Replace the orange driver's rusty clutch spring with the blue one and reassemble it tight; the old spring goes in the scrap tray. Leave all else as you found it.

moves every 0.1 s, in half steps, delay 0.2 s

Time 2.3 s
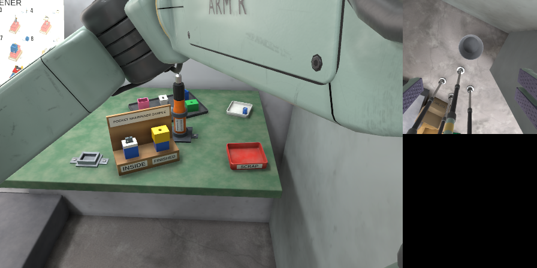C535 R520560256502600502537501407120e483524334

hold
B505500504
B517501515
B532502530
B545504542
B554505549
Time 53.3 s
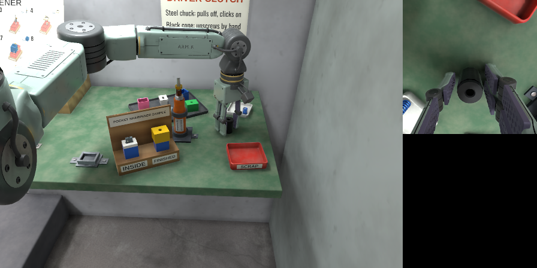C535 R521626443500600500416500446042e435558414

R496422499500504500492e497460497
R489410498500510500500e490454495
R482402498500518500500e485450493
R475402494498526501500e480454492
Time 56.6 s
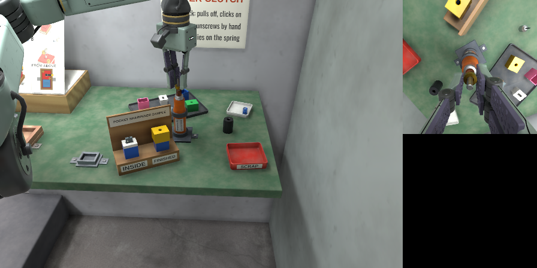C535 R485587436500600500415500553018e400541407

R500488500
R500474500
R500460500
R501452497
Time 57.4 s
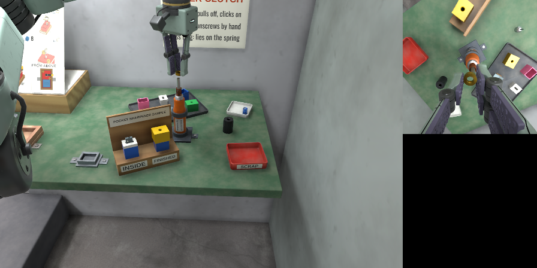C535 R487576434501600500416501554017e402536407

R549570442500528500500
R543584444500528500500
R537588450499528498500
R537592455499528498500e523544515
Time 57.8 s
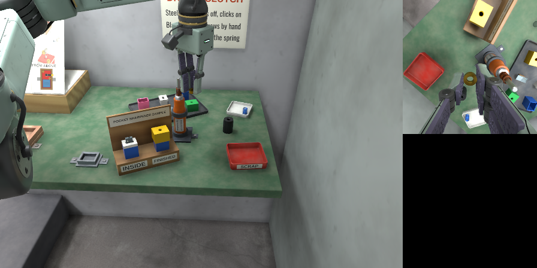C535 R496586422500600500427499569017e407538409

R534598458500526500500e526544514
R529596464500522500500e526546512
R519596472499516498500e516550509
R511590483499510498500e513546506
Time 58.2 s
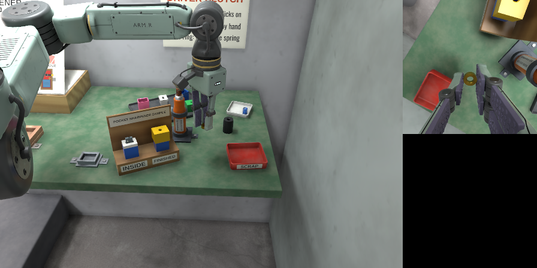C535 R504610411500600500444500583017e414551413

R505572492e508538504
R503550497e501526502
R500528500e498512501
R498516501
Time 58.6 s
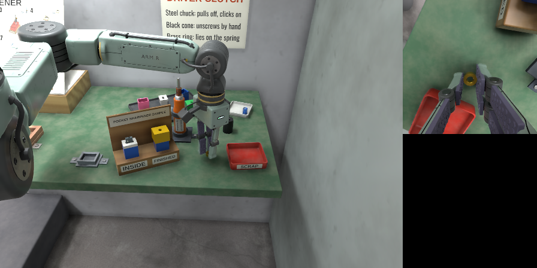C535 R506625409500600500448500585017e416559414

hold
hold
R500500500
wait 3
R500500500500500500513
hold
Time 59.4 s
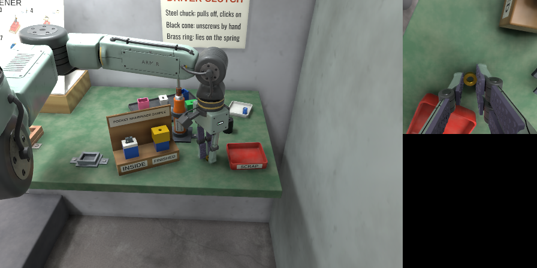C535 R506627409500600500448500585017e416560414

hold
hold
R500494500
R500482500
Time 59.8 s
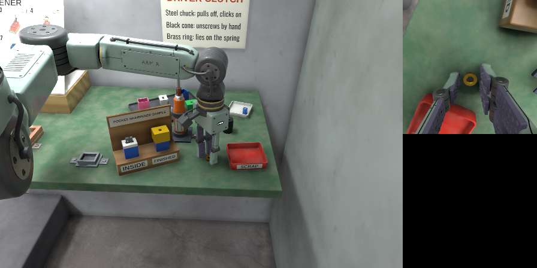C535 R506627409500600500448500585031e416560414

R499468503503504501500
R495456504504516501500
R493452505508526499500
R491458505510530498500e483472495
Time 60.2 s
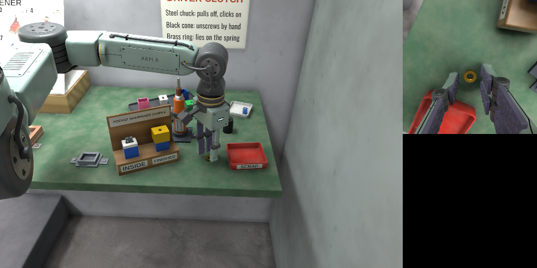C535 R506622409500600501450499587031e415557414

R492468507510534498500e483474495
R492474507510536498500
R490478508511536500500
R490478508511536500500
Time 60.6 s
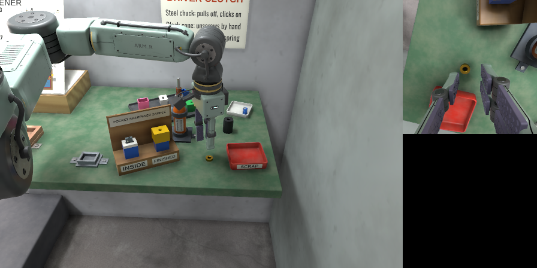C535 R504614411502600508472493596031e412551413

R491478505511536500500
R491480505511534500500
R492480507513534500500e478482493
R490478508513536500500
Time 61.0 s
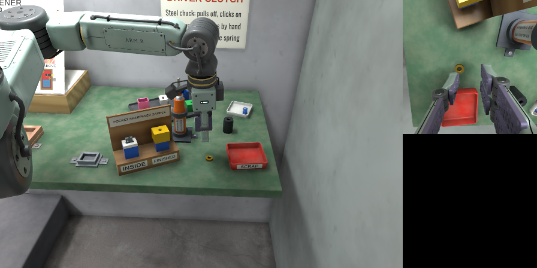C535 R502609412505599515498485599031e408549411

R489478506511536502500
R491478505511536502500
R492480507513534502500
R490480508514534503500
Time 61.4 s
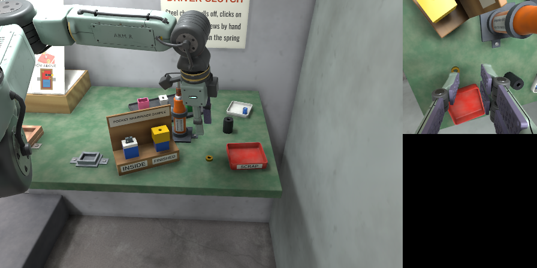C535 R500604413510597522524476594031e403546410

R489478506512534504500e479484490
R491478505512532504500e477482489
R492478507514532503500
R492480507515534505500
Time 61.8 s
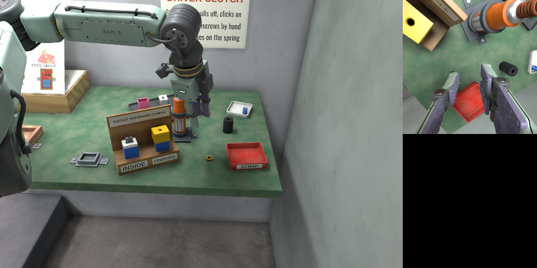C535 R498599415514595528548468582031e399543408

R491480505515534507500
R489480506515532507500
R490478508517532506500
R490478508517534506500e476488486
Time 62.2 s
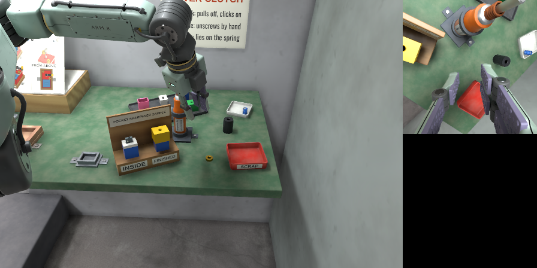C535 R496595416518592534566463566031e396542406

R489480506515532507500e476488486
R488482509515532507500e473490484
R488482509515532507500
R488482509518532508500
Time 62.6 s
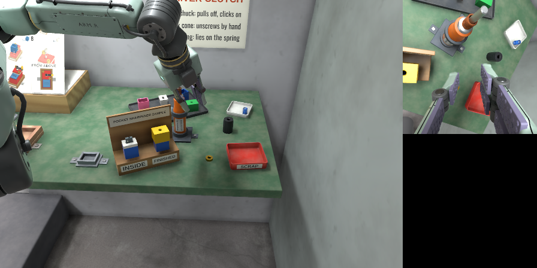C535 R494591417522589540581460543031e391540403

R488484507518532508500
R484486508519530510500
R483488511519530510500
R483488511519530512500
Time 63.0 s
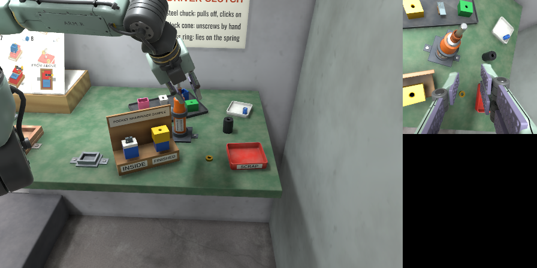C535 R491587419528584546592462513031e383539399

R483490511519528512500
R483490513519528512500e470492477
R481490511520528514500
R481488511522528513500
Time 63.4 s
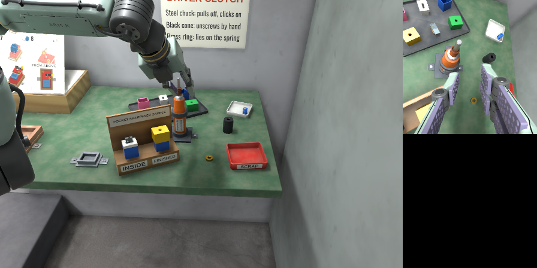C535 R488584421531580551595469491031e378539396

R483490511522526513500
R483490513520526514500
R484494514520526514500
R488500519519524512500
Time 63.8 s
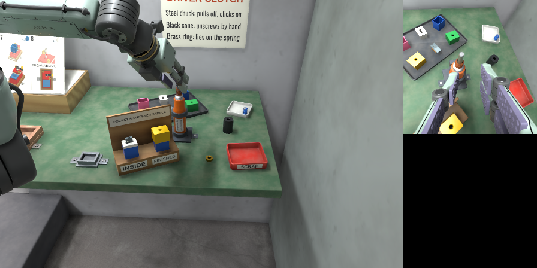C535 R483582424534574557592485464031e371538389

R496510523517520511500
R507522530512512509500
R514530531505506502500
R517530528
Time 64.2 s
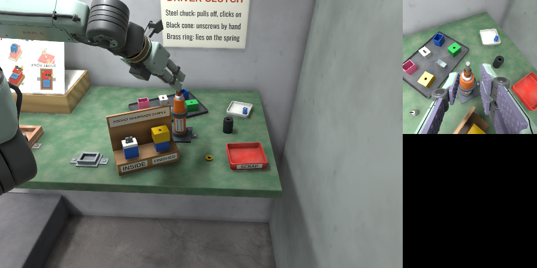C535 R482583429538570561586499448031e368539388

R512522521500500500500
R509514512
R505508507
R501504504
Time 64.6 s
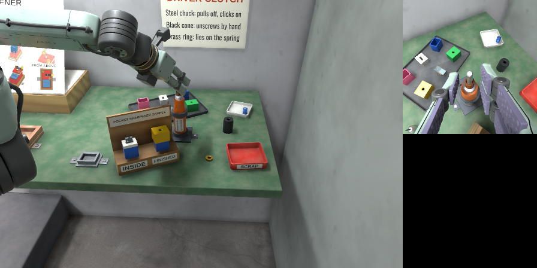C535 R484589434538570561585500447031e371542391

hold
hold
R500500500500500500479
hold
hold
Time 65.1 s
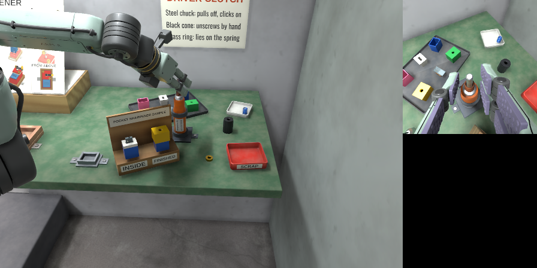C535 R485589435538570561585500447031e371543392

hold
hold
hold
hold
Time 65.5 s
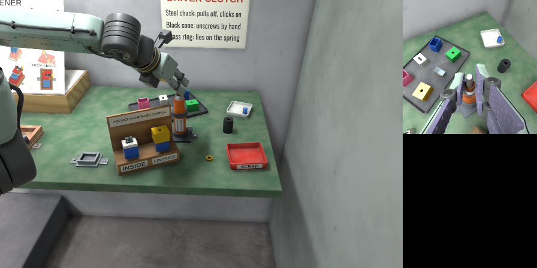C535 R485589435538570561585500447014e371543392

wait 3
R500502500
R500504500
hold
hold
R500494500
R499480498
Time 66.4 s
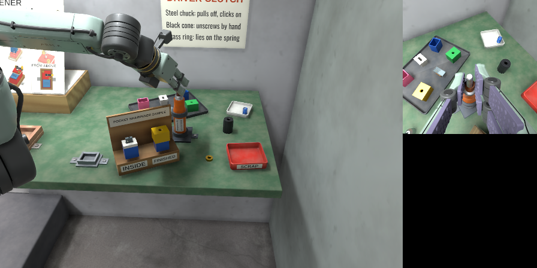C535 R485589435538569561585500447014e371543392

R500458500e501470491
R500444500
R500442500
R502448499
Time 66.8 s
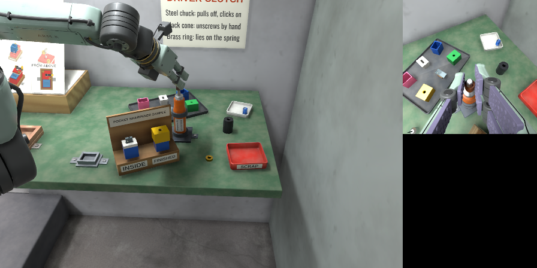C535 R485583435538570561585500447014e371540391

R512462493500502500500
R527480486500506500500
R547510478502512499500
R563536468502516499500e540508534
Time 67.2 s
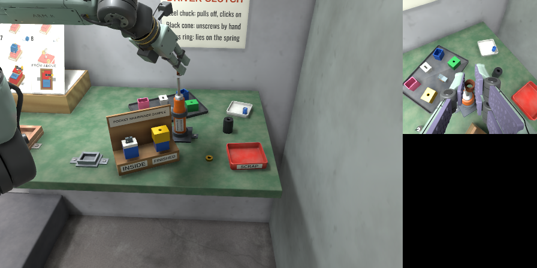C535 R487574434539570560584500446014e372534389

R572548463500518500500e549512540
R575550460500520500500e554516542
R575552460500520500500e558522543
R575552460499520498500e562524541
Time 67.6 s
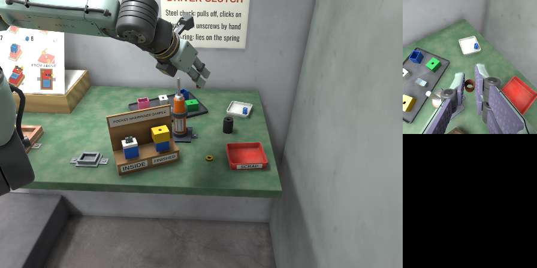C535 R502583426546570555576501435014e384536398

R575550460499518498500
R577552459500518500500
R573552461500518500500
R569552462500518500500
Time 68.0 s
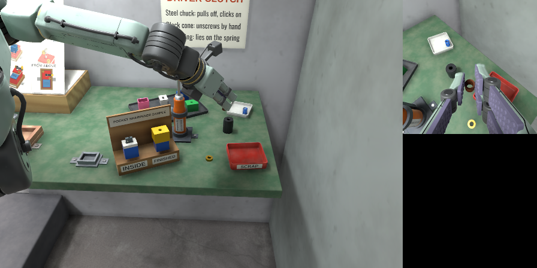C535 R519594417554569548566500425014e398542407

R557556469500516500500
R539558479500510500500
R519548489499506498500
R507532495
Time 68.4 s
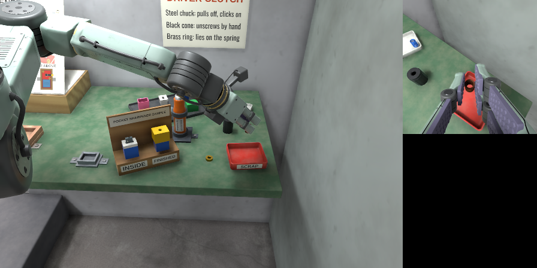C535 R531606410558570542558501418014e410550412

R500514500
R498504501
hold
R500500500
